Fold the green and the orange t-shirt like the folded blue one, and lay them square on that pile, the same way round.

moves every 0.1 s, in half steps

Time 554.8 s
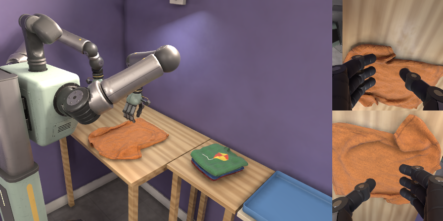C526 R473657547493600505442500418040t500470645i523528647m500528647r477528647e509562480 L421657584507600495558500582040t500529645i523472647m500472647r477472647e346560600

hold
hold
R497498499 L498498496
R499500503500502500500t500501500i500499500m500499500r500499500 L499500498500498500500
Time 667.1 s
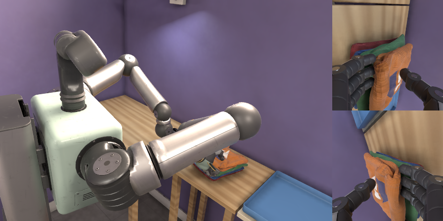C526 R573673475564560547446579473040t500470645i523528647m500528647r477528647e559579395 L553674507570560538547421539040t500530645i523472646m500472647r477472647e466584529

R490498494 L492498493
R484498490 L485498487
R479500488 L479498484
R475500486e495500512 L475498481
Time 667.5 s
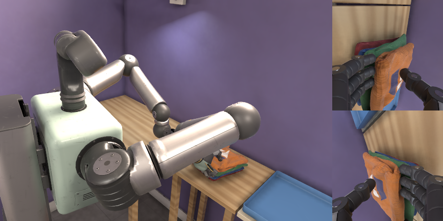C526 R570673473564560547446580473040t500470645i523528647m500528647r477528647e559579396 L550674505570560538547421539040t500530645i523472646m500472647r477472647e466584529

R471500483t500499500i500501500r500501500e492498515 L474500479t500501500i500499500m500499500r500499500
R472500480 L475500481
R472500480 L473500482e514498488
R476498483 L477498485
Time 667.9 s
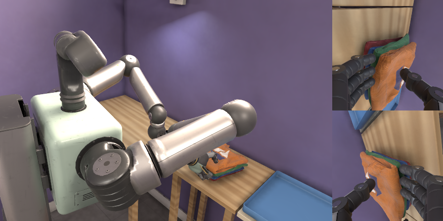C526 R565674470565560547446580473041t500470645i523529647m500528647r477529647e557579399 L544674501570560538547421539041t500530645i523471646m500471647r477471647e468584528

R479498486 L479498486
R485494487499500503500 L482494491499500503500
R487490488496500506500 L484490495498500505500
R491482487494500510500 L486482498496500509500
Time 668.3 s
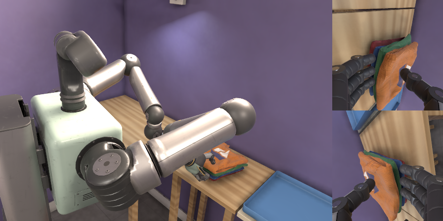C526 R561673467563562547444578472041t500470645i523529647m500528647r477529647e557577399 L541673499569562538548422539042t500530645i523471646m500471647r477471647e468583527

R492476484491500513500 L485476501491500513500
R494470483488498517500 L486468503487502520500
R496464484487498520500 L486462503486502521500
R499460485487498522500 L487460504487502522500
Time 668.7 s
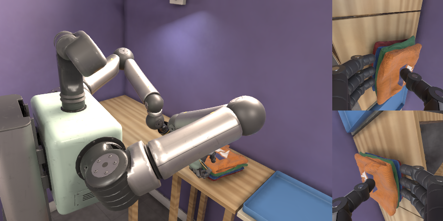C526 R560667464555572542436568466041t500470645i523529647m500528647r477529647e559571388 L538667500561573531558432545042t500530645i523471646m500471647r477471647e459576531

R500458487487498522500 L487458504487502522500
R503458487487498522500e500474451 L488458504487502522500
R503460487487498520500 L489460505487502520500
R502462490490498516500 L490462507490502516500
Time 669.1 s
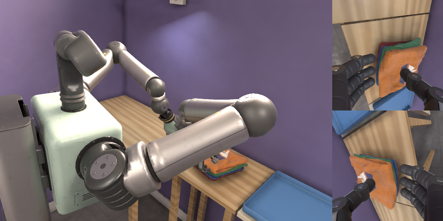C526 R560659461542584535426554459041t500470645i523529647m500528647r477529647e559566377 L535659501549584523569447549042t500530645i523471646m500471647r477471647e452571533

R504464491491498513500i500501500m500501500 L491466504491502513500t500501500i500499500m500499500r500499500
R505470493494498510500t500499500m500502500r500501500 L496470504494500510500
R506472495495500507500m500501500 L497472504495500507500t500502500i500498500m500498500r500498500e491484496
R507472496496500506500t500498500i500502500m500502500r500502500 L500470504496500506500t500502500i500498500
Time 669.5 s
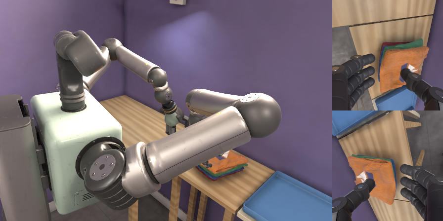C526 R561652459534589531423545455043t500469645i523529647m500530647r477529647e559563372 L534652502542589517573455552043t500531645i523470646m500470647r477470647e448567533

R508470498496500506500t500499500i500501500m500501500r500501500 L499470507496500506500
R508470498496500504500t500497500i500503500m500503500r500503500 L502470508496500506500t500502500i500498500m500498500r500498500
R511470499497500504500t500499500i500501500m500501500r500501500 L503470510496500506500
R511470499498500505500t500497500i500503500m500503500r500503500 L504470509t500503500i500498500m500497500r500497500
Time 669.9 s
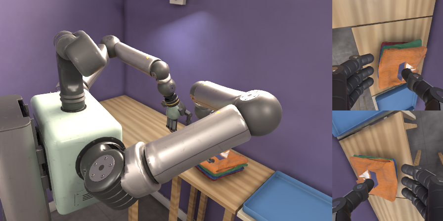C526 R564646459530591528421541454046t500467645i523531647m500531647r477531647e558561370 L534646504538591515575460553047t500533645i523468646m500469647r477469647e446565532

R512470501498500505500t500499500i500501500m500501500r500501500 L504470509497500504500t500502500m500499500r500499500
R510472502497498504500t500496500i500503500m500503500r500503500 L504472509497502504500t500503500i500497500m500497500r500497500
R510474502497498504500t500499500i500501500m500501500r500501500 L504474509497502504500t500502500i500498500m500499500r500499500
R509476500497500504500t500496500i500503500m500503500r500503500e493488504 L504476507497500504500t500503500i500497500m500497500r500497500
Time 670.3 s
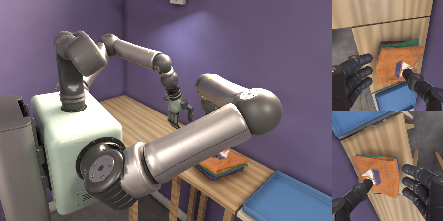C526 R566640460527593527420537452050t500465645i523533647m500533647r477533647e557559369 L535640506536593513577463553051t500535645i523466646m500466646r477466647e445563531

R509480500t500499500i500501500m500501500r500501500 L504478507499500503500t500502500i500499500m500499500r500499500
R507482501498500501500t500496500i500503500m500503500r500503500 L504482507499500503500t500503500i500497500m500497500r500497500
R504484500498500501500t500499500i500501500m500501500r500501500 L503484505t500501500i500499500m500498500r500498500
R504488500t500496500i500504500m500504500r500503500 L502488504t500503500i500497500m500497500r500497500
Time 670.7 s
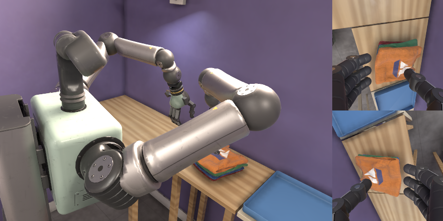C526 R568636460525593526420535452054t500463645i523535647m500535647r477535647e555557370 L536637508534593511577466553055t500537645i523464646m500464646r477464647e446561530

R502494499i500503500r500503500 L500492500
hold
R499498498 L499498498
hold
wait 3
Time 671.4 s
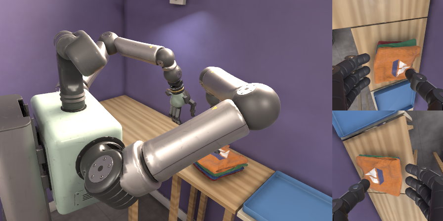C526 R568636460525593525419535452060t500460645i523538647m500538647r477538647e555557370 L537636508534593512577465553059t500539645i523462646m500463646r477463647e446561530

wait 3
L498500501498500501500t500499500i500501500m500501500r500501500
L500502504497498499500t500495500i500503500m500503500r500503500
R497500499 L504506507495494498500t500497500
L506510513495492498500t500496500i500502500m500502500r500502500
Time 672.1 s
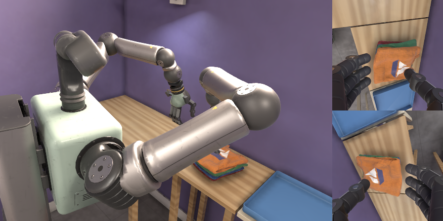C526 R568636460525593525419535452060t500460645i523538647m500538647r477538647e555557370 L537637509534594510576467556055t500537645i523464646m500464646r477464647e446562531

L510512515492492497500t500499500
L511514517489490496500t500496500i500504500m500504500r500504500
L513518521487486497500t500497500i500502500m500502500r500502500
L514520524487486496500t500493499i500504500m500504500r500504500
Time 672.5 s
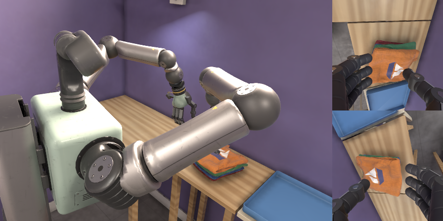C526 R568636460525593525419535452060t500460645i523538647m500538647r477538647e555557370 L540640513535594506571470564050t500534645i523467646m500467647r477467647e445566533

L515522526487484496500t500498500i500502500m500502500r500502500
L516524528484482495500t500496500i500505500m500505500r500505500e499524512
L517526530482482496500t500499500i500501500m500501500r500501500
L518528531482482496500t500495500i500502500m500503500r500503500
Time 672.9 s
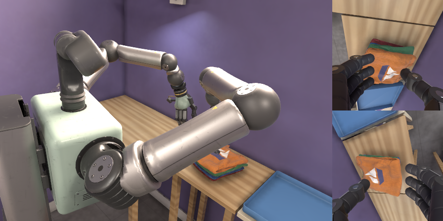C526 R568636460525593525419535452060t500460645i523538647m500538647r477538647e555557370 L544646519538593499561476576043t500531644i523470647m500470647r477470647e444572536

L520530530481482494500t500498500i500502500m500502500r500502500
L521528530481480494500t500496500i500505500m500505500r500505500
L520528530481480494500m500505500r500505500
L519528529482480496500t500496500i500505500m500505500r500505500
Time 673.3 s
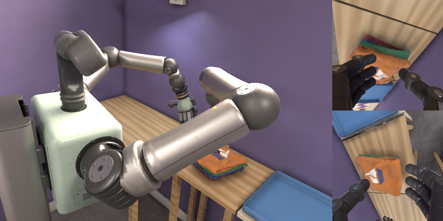C526 R568636460525593525419535452060t500460645i523538647m500538647r477538647e555557370 L549652526542590491548486586036t500527644i523473646m500474647r477474647e444579539

L519530529482480496500t500499500i500501500m500501500r500501500
L520528526482482496500t500496499i500502499m500502499r500502499
L519528524482482496500t500499501i500502500m500503500r500503500
L518526522482482496500t500496500i500504500m500505500r500505500
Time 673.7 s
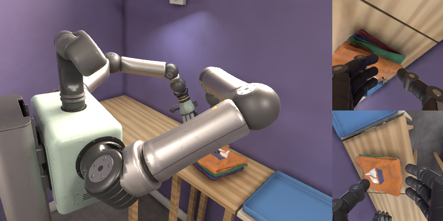C526 R568636460525593525419535452060t500460645i523538647m500538647r477538647e555557370 L554659532546587485535498594030t500524644i523476646m500477646r477477646e445586540

L517526521482484496500t500497501
L515524517483484497500t500496500i500504500m500504500r500504500
L514522515483484497500t500499500i500500501m500501500r500501500
L515522513483484497500t500496499i500502500m500502500r500502500
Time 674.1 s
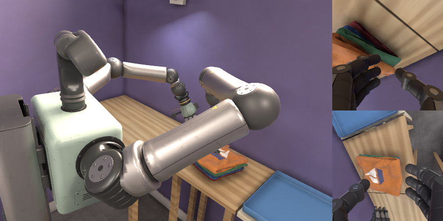C526 R568636460525593525419535452060t500460645i523538647m500538647r477538647e555557370 L558664537550584479523510597023t500521645i523480646m500481646r477481646e447593541

L515522513482484500500t500499500i500501500m500501500r500501500
L517522512480484501500t500496500i500505500m500503500r500503500
L516522510479482502500t500499500i500502500m500501500r500501500
L516524510479482502500t500495498i500503499m500503499r500503499
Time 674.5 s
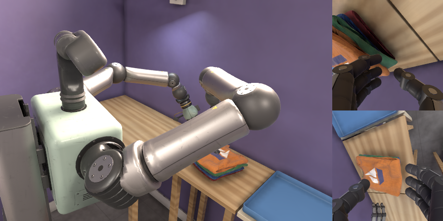C526 R568636460525593525419535452060t500460645i523538647m500538647r477538647e555557370 L562669540553581473511525596018t500519645i523482647m500483646r477483646e450598540

L517522512477482503500t500499500i500502500m500502500r500502500
L516522510477482503500t500497500i500505500m500504500r500504500
L515522508478480504500
L517522507478480504500t500497501i500504500m500503500r500503500
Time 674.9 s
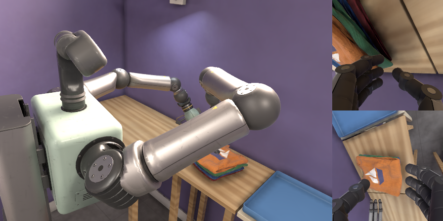C526 R568636460525593525419535452060t500460645i523538647m500538647r477538647e555557370 L566675542555577467497542591013t500516644i523486647m500486646r477486646e455605538

L516522505478482504500t500501500i500501500m500499500r500499500
L513522504479484504500t500497500i500502500m500501500r500502500
L513520504481486503500t500499500i500501500r500501500
L513520503484488504500t500496500i500504500m500504500r500504500
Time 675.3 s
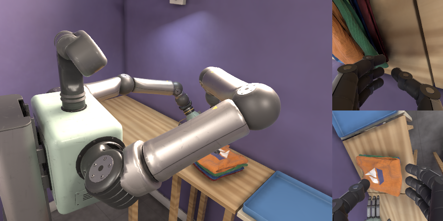C526 R568636460525593525419535452060t500460645i523538647m500538647r477538647e555557370 L569680544557572461485556582010t500515644i523488647m500487646r477488646e461610535

L512520501486490503500t500496500i500505500m500504500r500504500
L509518500489492501500i500505500m500504500r500504500
L506516499492492502500t500496500i500505500m500504500r500504500
L505516497t500496500i500504500m500504500r500505500
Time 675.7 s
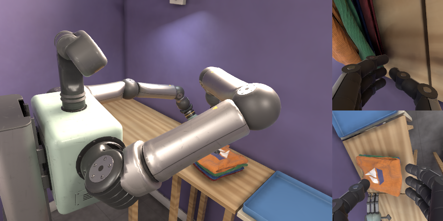C526 R568636460525593525419535452060t500460645i523538647m500538647r477538647e555557370 L572684545558570458479563575002t500511644i523493647m500491646r477492646e466614531

L507516496m500504500
L505516493500500500500t500496500m500504500
L504514491t500499500i500501500m500501500r500501500
L504514491t500494498i500504499m500503499r500503499
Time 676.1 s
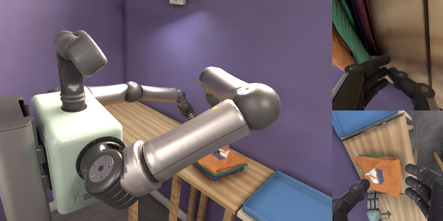C526 R568636460525593525419535452060t500460645i523538647m500538647r477538647e555557370 L574688544558570458478563575000t500509645i523496647m500493647r477495646e470616528

L503510492t500497499i500502500m500502499r500501500
L501506493i500501500
L498502496m500503499r500501500
hold
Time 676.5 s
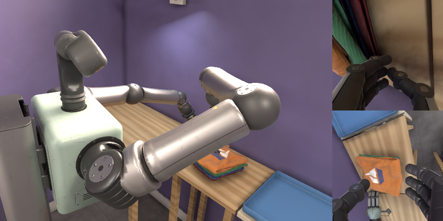C526 R568636460525593525419535452060t500460645i523538647m500538647r477538647e555557370 L575690544558570458478563575000t500508645i523498646m500493647r477496646e472618526

Lt500497499
hold
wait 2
L495496494m500504499
hold
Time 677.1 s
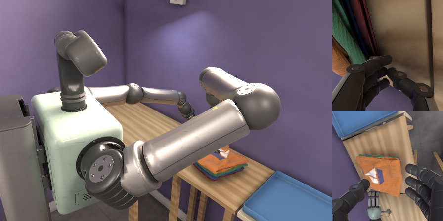C526 R568636460525593525419535452060t500460645i523538647m500538647r477538647e555557370 L575690543558570458478563575000t500507645i523498646m500493647r477497646e471617527

hold
hold
L496498496
L496498493
L498498492
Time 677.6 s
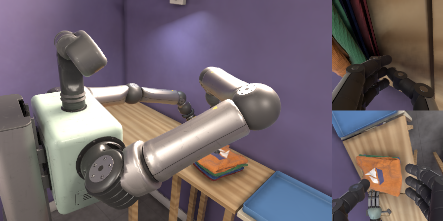C526 R568636460525593525419535452060t500460645i523538647m500538647r477538647e555557370 L575690543558570458478563575000t500507645i523498646m500493648r477497646e471617527

L502498490
L503498487
L502500486
L504500485
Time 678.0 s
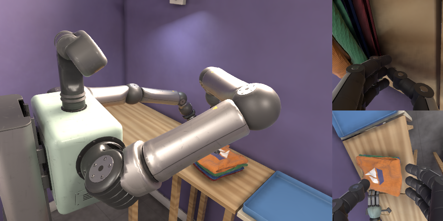C526 R568636460525593525419535452060t500460645i523538647m500538647r477538647e555557370 L576690541558570458478563575000t500507645i523498646m500493648r477497646e471618527

L504498487
L504498487
L504498485t500493497i500504498m500506497r500502499
L504498485t500489494i500506497m500508496r500505497
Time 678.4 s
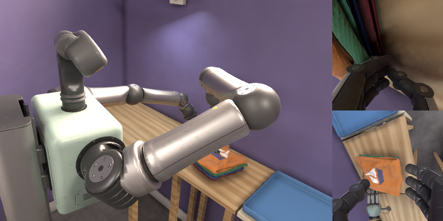C526 R568636460525593525419535452060t500460645i523538647m500538647r477538647e555557370 L578690538558570458478563575000t500507644i523499646m500493647r477498646e472618526

L503498487t500488494i500506497m500509496r500505498
L503498487
L501498488
L500498491i500501500
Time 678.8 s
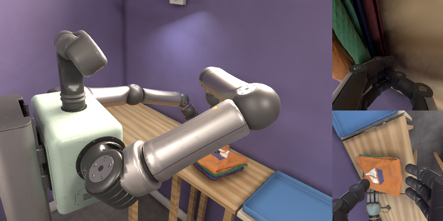C526 R568636460525593525419535452060t500460645i523538647m500538647r477538647e555557370 L579691537558570458478563575000t500504643i523504643m500492647r477502644e472618526

L499498494
hold
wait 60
L497498495
L499498494
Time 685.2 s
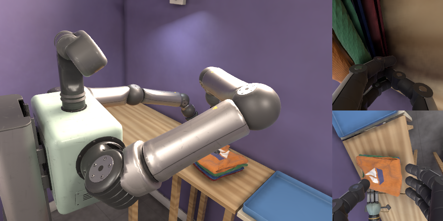C526 R568636460525593525419535452060t500460645i523538647m500538647r477538647e555557370 L579691536558570458478563575000t500504643i523504644m500492647r477503644e473618526

L501498493
L503498492
L503498492
L501498493
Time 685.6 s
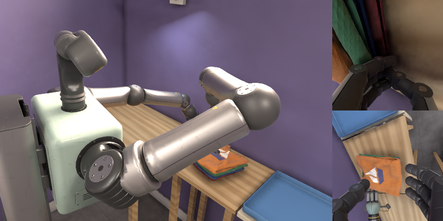C526 R568636460525593525419535452060t500460645i523538647m500538647r477538647e555557370 L580691536558570458478563575000t500504643i523504644m500492647r477503644e474618525

hold
hold
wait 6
L495498498
L494498501
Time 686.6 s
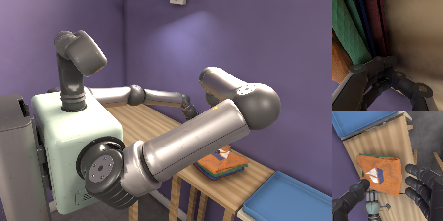C526 R568636460525593525419535452060t500460645i523538647m500538647r477538647e555557370 L580691536558570458478563575000t500504643i523504644m500492647r477503644e474618524

L491498504
L487496506
L484496513
L484496513
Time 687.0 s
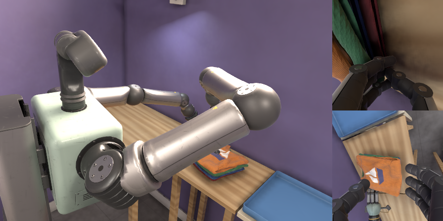C526 R568636460525593525419535452060t500460645i523538647m500538647r477538647e555557370 L578691538558570458478563575000t500504643i523504644m500492647r477503644e473618525

L483496515
L483496515
L483496515
L485496510
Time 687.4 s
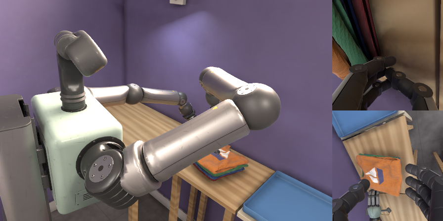C526 R568636460525593525419535452060t500460645i523538647m500538647r477538647e555557370 L576690542558570458478563575000t500504643i523504644m500492647r477503644e471618527

L487496509t500495498i500496501m500508497r500498501
L486496507t500498499i500495502m500506498r500496502
L487494504502500499500t500501500i500493502m500503499r500494502
L487490502504502498500t500502500i500494502m500502499r500494502
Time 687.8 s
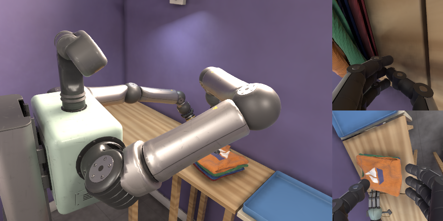C526 R568636460525593525419535452060t500460645i523538647m500538647r477538647e555557370 L573690544558570459478562575000t500506644i523499645m500492648r477499646e469617528

L487486500506504499500t500507500i500490501m500497499r500491501
L483482497508506498500t500503500i500495501m500500499r500495501
L481478494511508499500t500505500i500494500m500497499r500494500
L479476495513510498500m500498500
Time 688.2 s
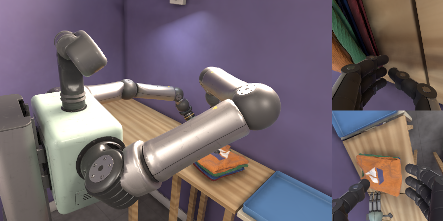C526 R568636460525593525419535452060t500460645i523538647m500538647r477538647e555557370 L570686544557572461483557580003t500511644i523492646m500491646r477492646e464615533

L479472490514510497500t500506500i500494500m500495500r500494500
L477470489519512497500t500503500i500497500m500498500r500497500
L477468489521514496500t500504501i500495501m500496500r500495500e471470519
L476468487519514497500r500497500e473466513
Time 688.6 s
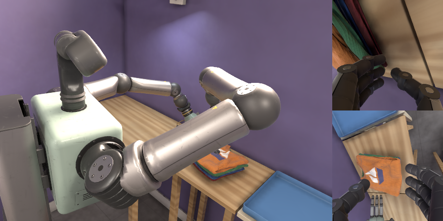C526 R568636460525593525419535452060t500460645i523538647m500538647r477538647e555557370 L566680542556576466492545589011t500515645i523487646m500487647r477487646e456609538

L477464485521516496500t500505500i500494500m500495500r500494500
L477464485521516498500t500502500i500498500m500498500r500498500
L476462483521516498500t500505500i500496500m500496500r500496500
L476462483521518498500t500502500i500498500m500498500r500499500
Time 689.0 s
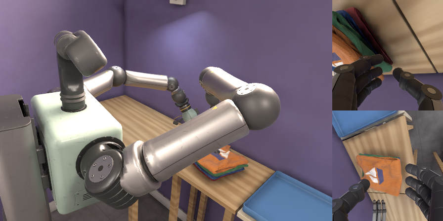C526 R568636460525593525419535452060t500460645i523538647m500538647r477538647e555557370 L561673539553580472504531595018t500519645i523483647m500483647r477483646e449602541

L476462483523518497500t500505500i500495500m500495500r500495500
L475462481521518498500t500502500i500498500m500498500r500498500
L477464480521516501500t500504500i500496500m500496500r500495500
L479464481521516501500t500502500i500499500m500498500r500498500
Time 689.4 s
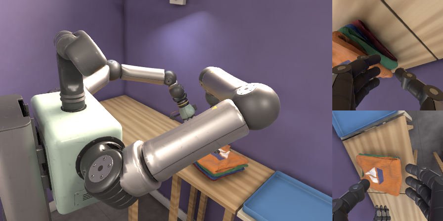C526 R568636460525593525419535452060t500460645i523538647m500538647r477538647e555557370 L556665536551584479516514598025t500522645i523479647m500479647r477479646e444595542

L480468483518514500500t500505500i500495500m500495500r500495500
Rt500498500i500502500m500501500r500502500 L479470481516514501500t500502500i500498500m500498500r500499500
Rm500502500 L481472480517516503500t500505500i500495500m500496500r500496500
L482470478517516503500t500502500i500499500m500499500r500499500
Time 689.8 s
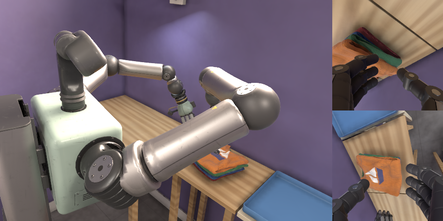C526 R568636460525593525419535452062t500459645i523539647m500539647r477539647e555557370 L551659532548587485527501596032t500526645i523476647m500476647r477476646e442590542

Rt500497500i500503500m500503500r500503500 L481470476518516504500t500505500i500496500m500496500r500495500
Rt500498500i500502500m500502500r500501500 L482468473518518504500t500501500i500499500m500498500r500498500
Rt500496500i500504500m500504500r500504500 L480466470518520504500t500504500i500495500m500495500r500496500
Rt500498500i500501500m500501500r500501500 L480468470518520504500t500501500i500498500m500499500r500499500
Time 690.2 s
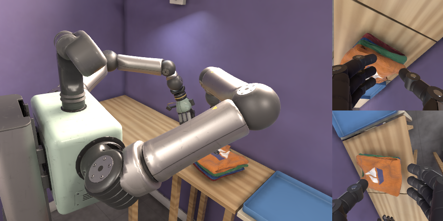C526 R568636460525593525419535452067t500457645i523542647m500542647r477542647e555557370 L547653527544590491540490591039t500529645i523473647m500472647r477473647e442584541

Rt500495500i500504500m500504500r500505500 L479466468521522505500t500505500i500495500m500496500r500496500
Rt500498500i500501500m500501500r500502500 L480468465521522505500t500502500i500499500m500499500r500499500e510460484
Rt500495500i500505500m500505500r500505500 L480468465521524505500t500505500i500496500m500496500r500496500
Rt500498500i500502500m500502500r500501500 L480468465521524505500t500501500i500499500m500499500r500499500
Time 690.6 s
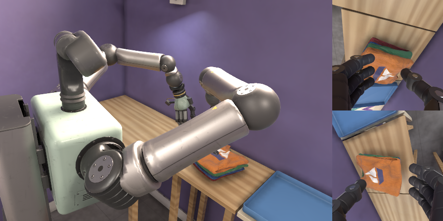C526 R568636460525593525419535452074t500453645i523545647m500545647r477545647e555557370 L543646520539592498556478580045t500532645i523469647m500470647r477470647e442576538

Rt500495500i500505500m500505500r500504500 L481468467519522506500t500504500i500496500m500496500r500495500
Rt500498500i500502500m500502500r500502500 L481470467519520506500t500501500i500499500m500499500r500498500
Rt500495500i500505500m500505500r500505500 L482472469518520504500t500505500i500496500m500495500r500495500
Rt500499500i500501500m500501500r500502500 L484474472516518505500t500502500i500499500m500499500r500499500
